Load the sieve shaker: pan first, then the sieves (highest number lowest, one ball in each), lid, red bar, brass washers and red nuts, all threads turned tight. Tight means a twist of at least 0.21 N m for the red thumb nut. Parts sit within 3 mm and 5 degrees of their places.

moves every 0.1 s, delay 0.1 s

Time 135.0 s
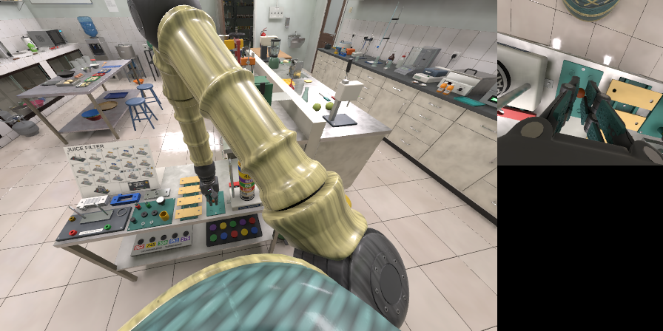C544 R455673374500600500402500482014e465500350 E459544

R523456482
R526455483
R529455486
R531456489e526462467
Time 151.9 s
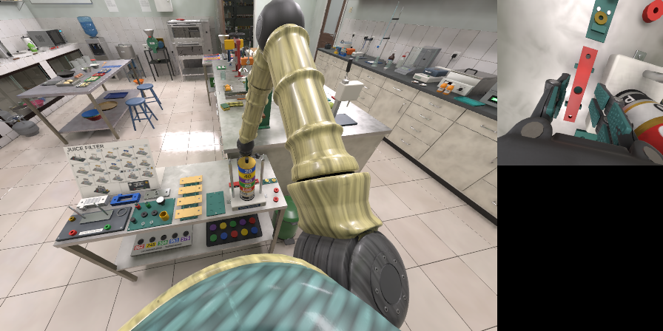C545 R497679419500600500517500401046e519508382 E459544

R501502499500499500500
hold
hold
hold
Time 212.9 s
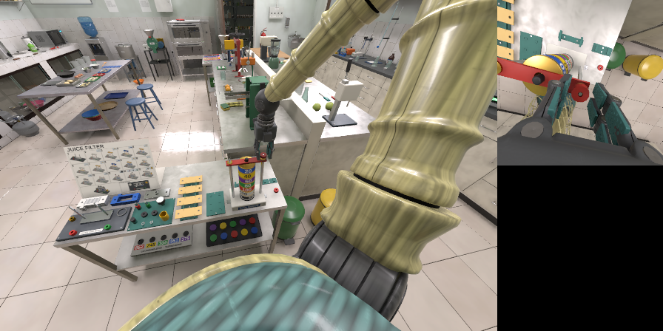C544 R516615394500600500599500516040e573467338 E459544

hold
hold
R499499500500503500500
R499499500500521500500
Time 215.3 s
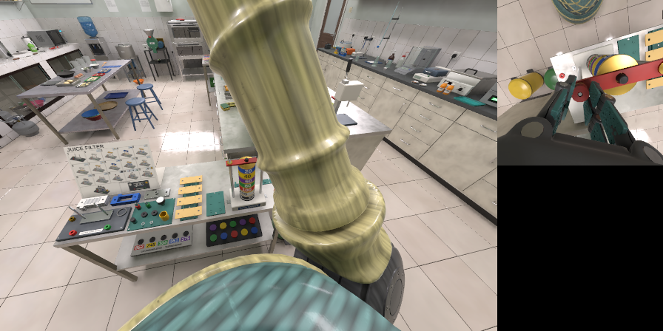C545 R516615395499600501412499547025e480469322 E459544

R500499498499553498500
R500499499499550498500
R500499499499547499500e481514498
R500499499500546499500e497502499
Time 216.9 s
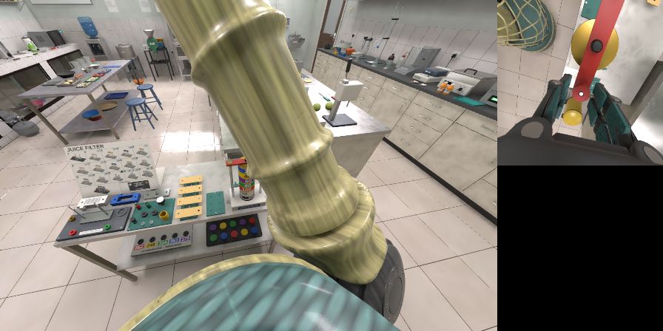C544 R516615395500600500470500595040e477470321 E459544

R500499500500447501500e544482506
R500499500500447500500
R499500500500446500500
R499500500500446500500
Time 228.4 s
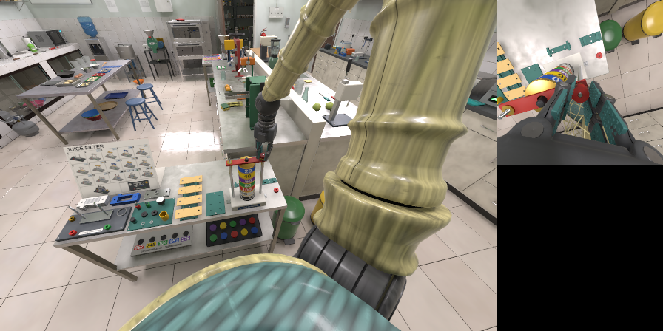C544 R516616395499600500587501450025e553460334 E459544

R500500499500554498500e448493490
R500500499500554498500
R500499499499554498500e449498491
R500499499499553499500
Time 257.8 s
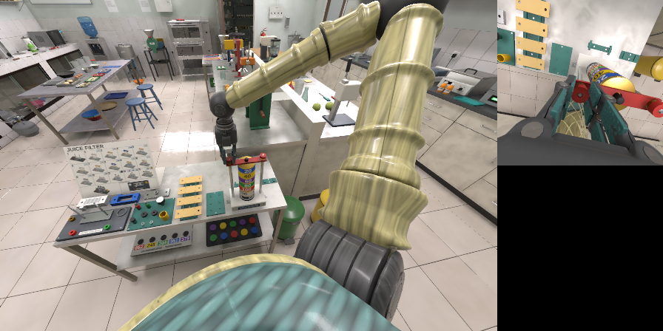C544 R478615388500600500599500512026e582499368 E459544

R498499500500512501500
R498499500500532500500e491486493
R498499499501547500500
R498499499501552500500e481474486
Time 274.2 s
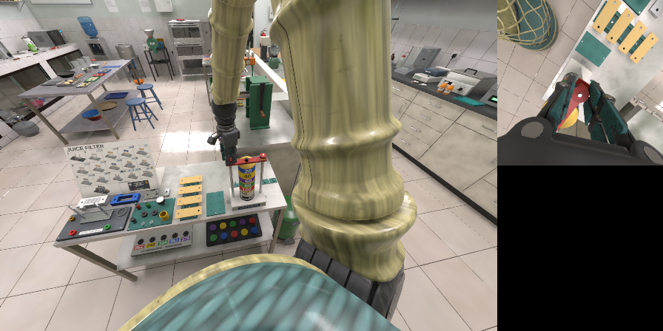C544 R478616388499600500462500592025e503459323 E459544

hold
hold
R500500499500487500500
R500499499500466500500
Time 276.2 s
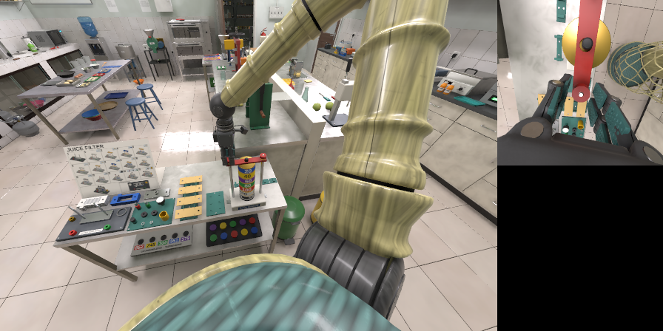C545 R478616388500600500509500400040e563479356 E459544

R499500500500446500500e529530519
R500500500500447500500
R500500500499447500500
R499499499499446500500e521528515
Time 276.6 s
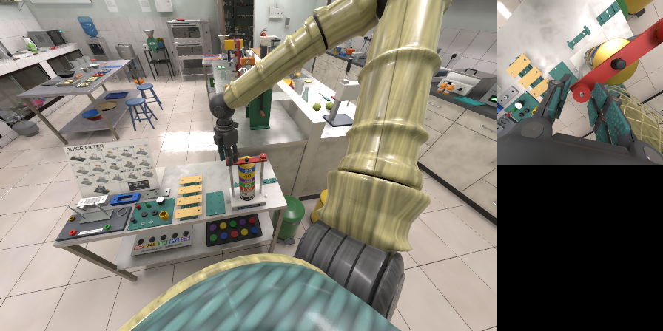C544 R478615388500600500578500437040e575491364 E459544

R499500499500446500500
R500500499500446500500e517525512
R500500500500446500500
R499500500500446500500e513523510
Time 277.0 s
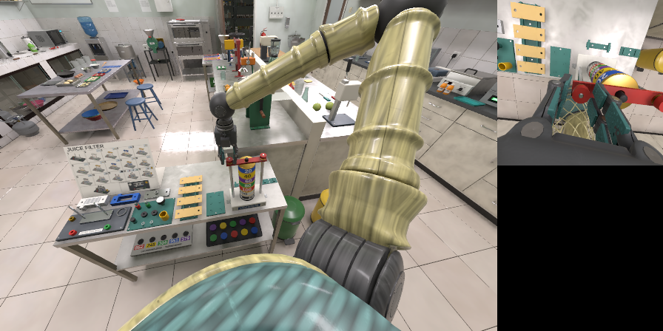C544 R478615388500600500599500512040e584502370 E459544

R499500499500447500500
R500500499499447500500
R500500499499458500500e507515506
R499500500500480500500
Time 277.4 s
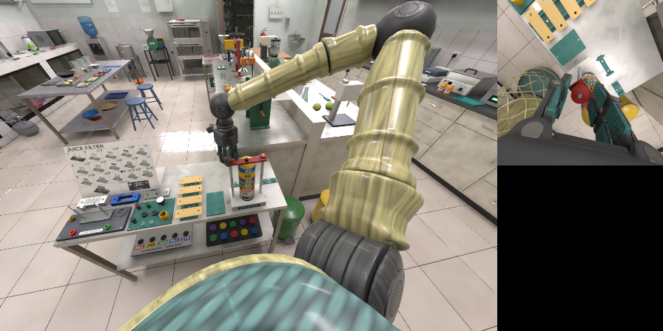C544 R478616388500600500560500580040e588511374 E459544

hold
R499499499
hold
hold
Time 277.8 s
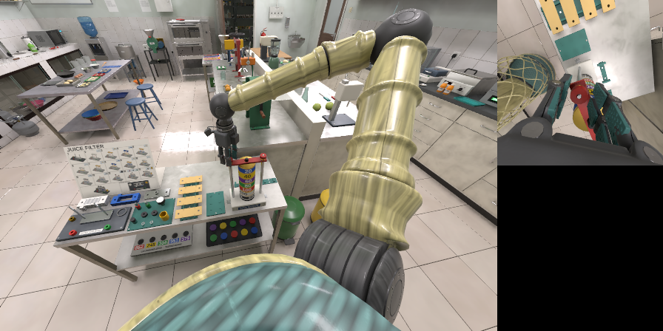C544 R478616388500600500545500589040e589513374 E459544

R500500500500500500460
hold
hold
hold
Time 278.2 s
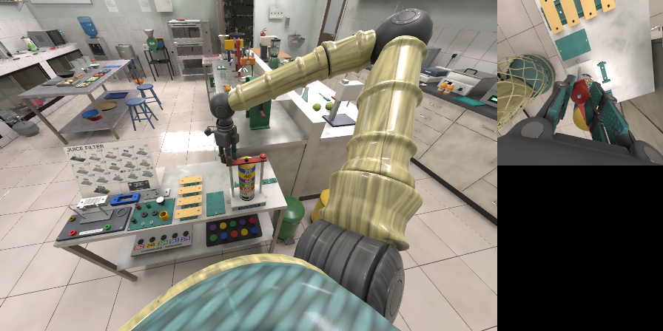C544 R478616388500600500545500589027e589513374 E459544

R500499500500504500500
R500499500500522500500
R499500500500542500500e493487495
R499500499501552500500
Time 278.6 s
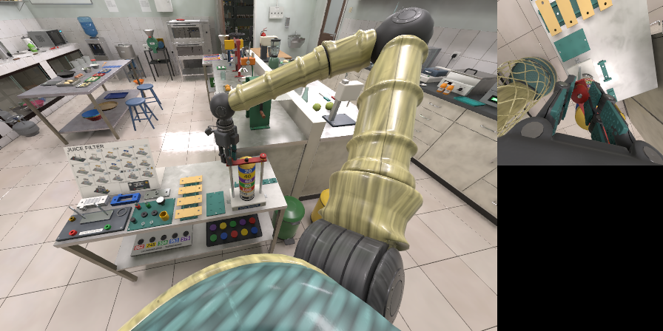C544 R478616388500600500556500583026e588512374 E459544

R499500499501554500500e490480492
R499500499500555500500
R499500499500554500500
R498500499500554500500e483476489
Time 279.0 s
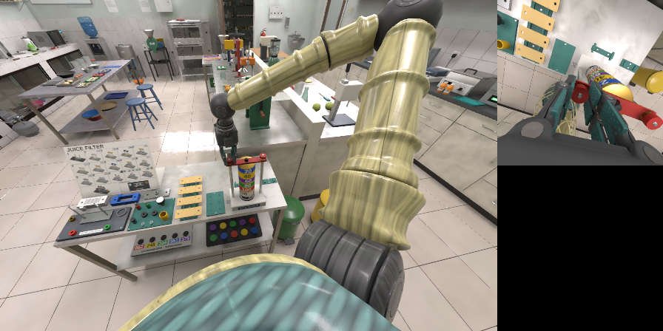C544 R478616388500600500598500518026e584504371 E459544

R498500499500554499500
R498499500500554500500e480474487
R498499500501554500500e479473485
R498499500501554500500
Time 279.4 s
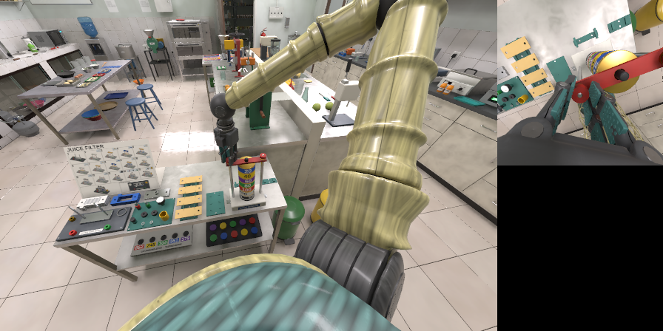C544 R479616388500600500582500443025e577493366 E459544

R498499500501554500500
R498500500501554500500e469470480
R498500500501555499500
R498500500500554500500
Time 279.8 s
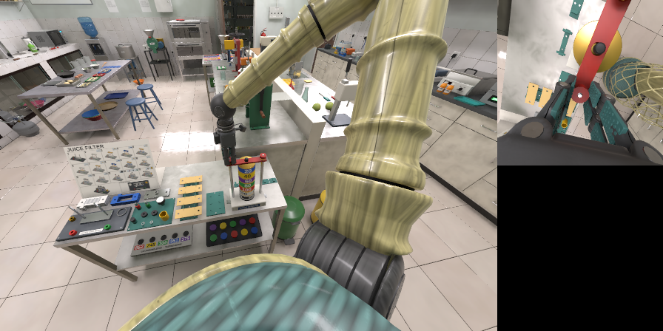C544 R479616388500600500516500401025e566481358 E459544

R498500500500554500500e462474477
R498500500501555499500e459476476
R498500500501555499500
R498500500501554499500
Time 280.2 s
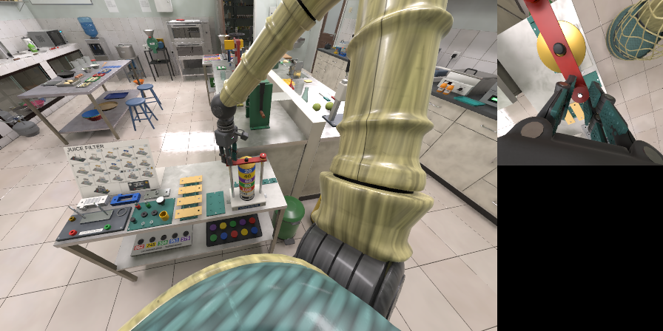C544 R478616388500600500440499420025e550470349 E459544

R498500500501554499500
R499500500501554499500
R499499500501554499500e456488476
R499499500501554499500
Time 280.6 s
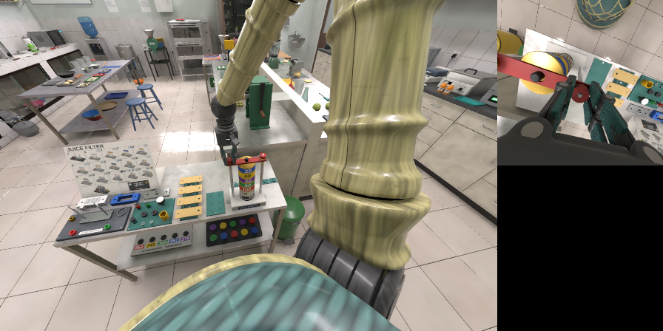C544 R478616388499600500401499486025e533462339 E459544

R499499500500553499500
R499499500500554498500
R499499500500554498500e456498477
R499499500500554498500
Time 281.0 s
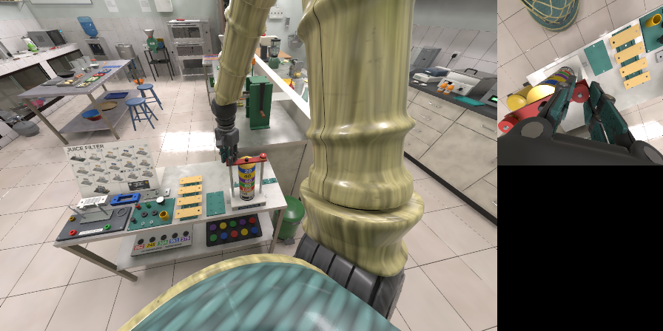C544 R478616388499600500422499562025e515460330 E459544

R499499500500550499515
R499499500500531499500
R500500499500511498500
hold
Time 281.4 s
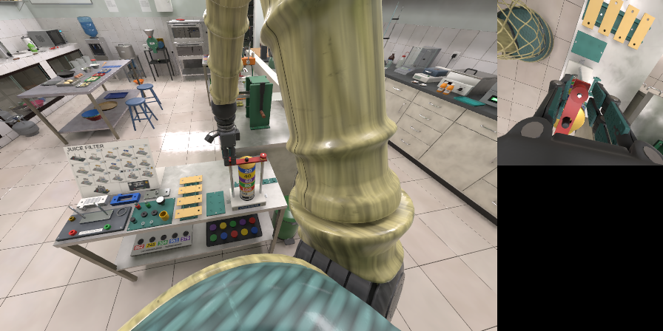C544 R478616388499600500477500597040e502460322 E459544

R501500500500496500500
R500500500500481500500e518498510
R500500499500465500500
R500500500500456500500
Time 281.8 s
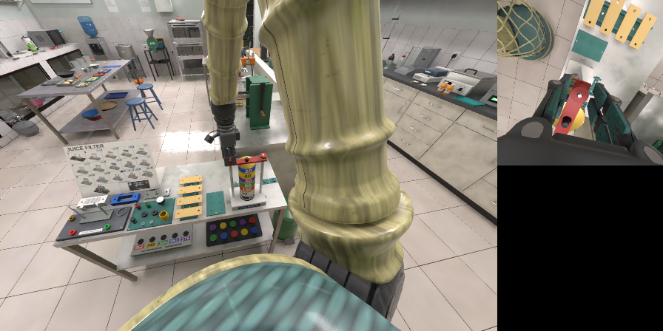C544 R478616388500600500467500595040e503460323 E459544

R500500500500455500500
R499499500499455500500
R499499499499458500500
R500500500500474501500
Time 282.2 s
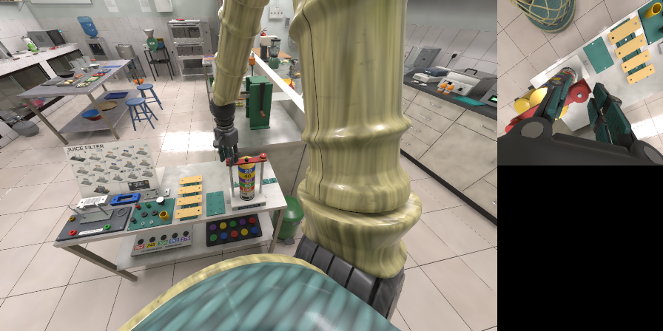C544 R478616388501600500416500554040e516460330 E459544

hold
R499500499500499500500
hold
R499500500500500500460
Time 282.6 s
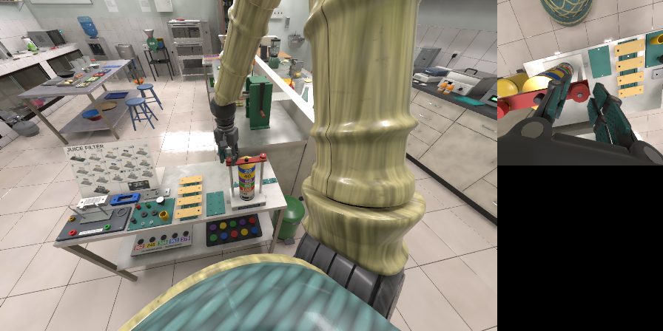C544 R478616388500600500406500533040e521460333 E459544

hold
hold
R499499500
R499499500500503500500
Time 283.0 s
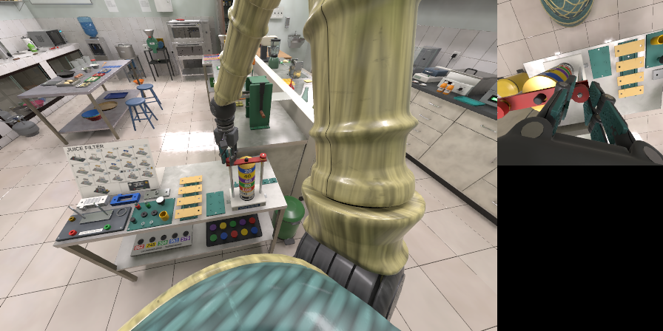C544 R478616388500600500406500533025e521460333 E459544

R499499500500517500500e490498494
R499499500500531500500
R499499500501539499500
R499499499501538499500
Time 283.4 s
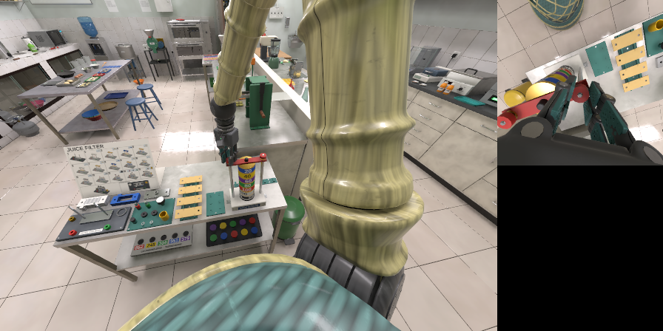C544 R478616388500600500416500554025e517460331 E459544

R499499500500530499500e479500489
R499499500500521500500
R499499500500511500500
hold
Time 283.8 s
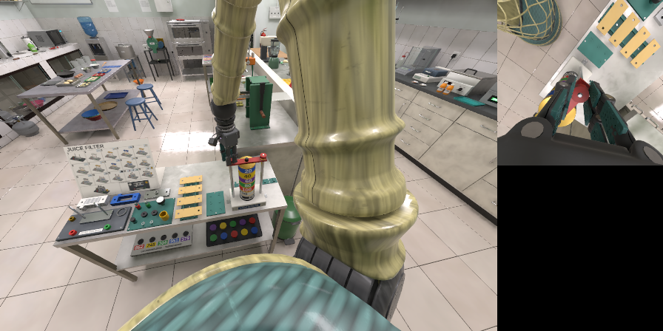C544 R478616388500600500447500585025e508459326 E459544

R499499500500502500500
hold
R499499500500501500519
hold
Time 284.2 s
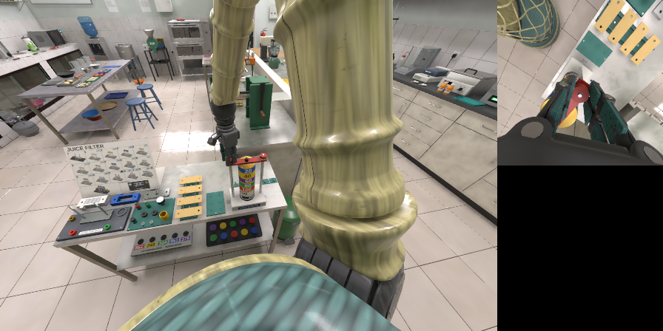C544 R478616388500600500449500586025e507459326 E459544

hold
R500500499
R501499499
R500494499
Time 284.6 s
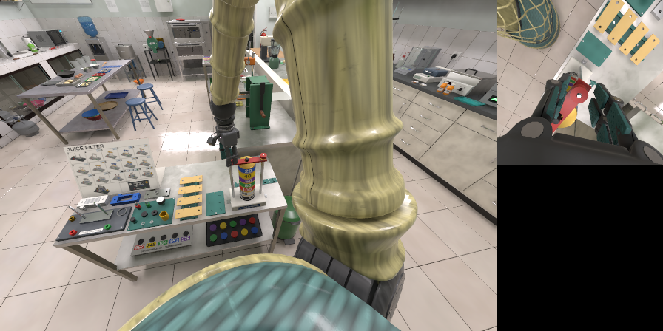C544 R478616388500600500450500587044e507459325 E459544

R500488500
R500481500
R500476499
R500471497
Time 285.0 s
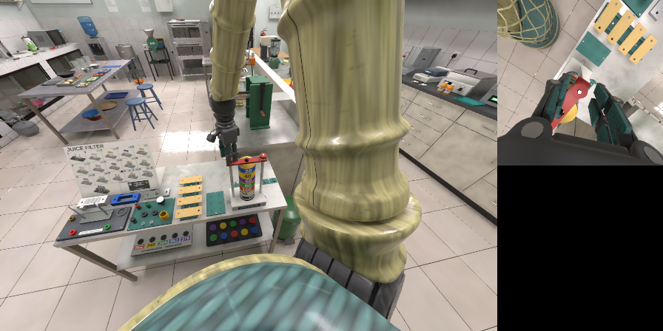C544 R478611388500600500450500587044e509457322 E459544

R501468493
R502466488
R503467483e514486467
R503473480e514488469
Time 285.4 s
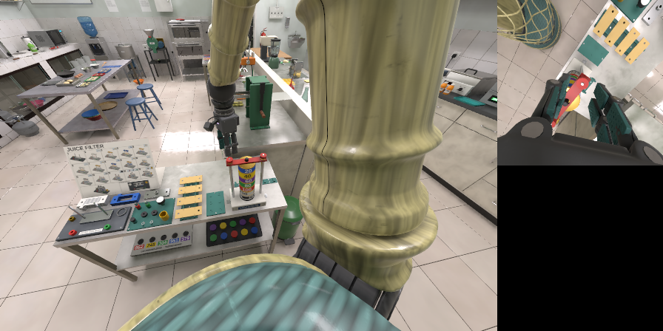C544 R479598385500600500450500587044e513452310 E459544

R503479480e511491472
R502487484
R501492490
R501496495
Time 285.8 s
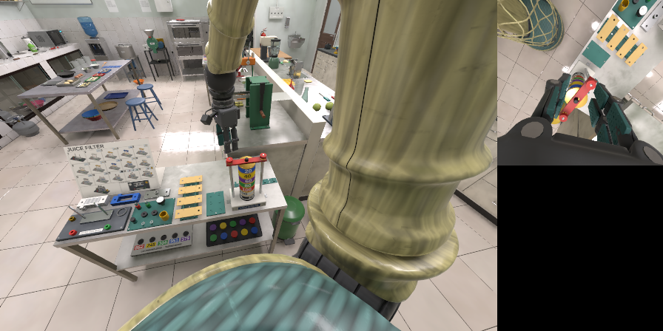C544 R480588377500600500450500587044e518448298 E459544

hold
hold
hold
hold
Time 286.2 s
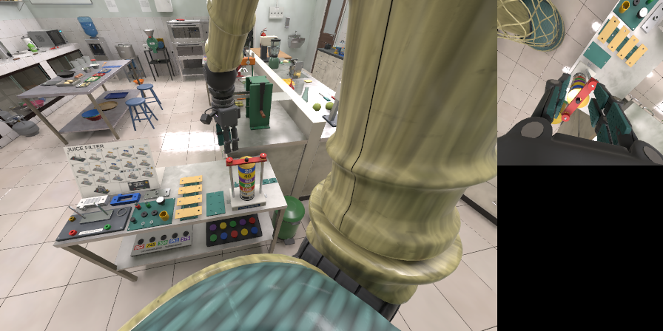C544 R480587376500600500450500587044e518447297 E459544

hold
hold
hold
hold
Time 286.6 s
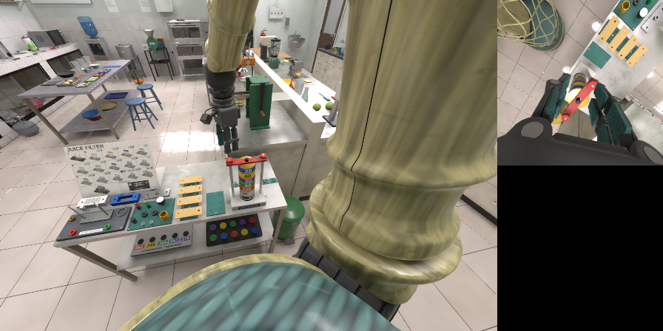C544 R480587376500600500450500587044e518447297 E459544

hold
hold
hold
hold
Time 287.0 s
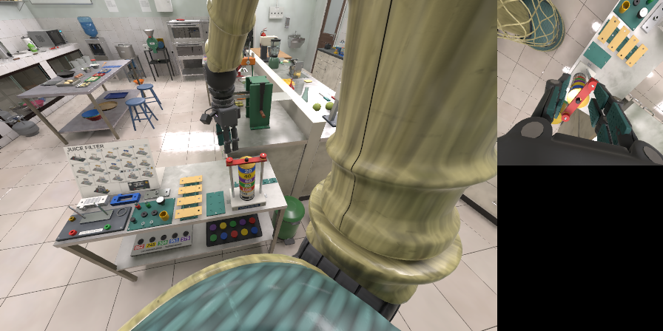C544 R480587376500600500450500587044e518447297 E459544

done
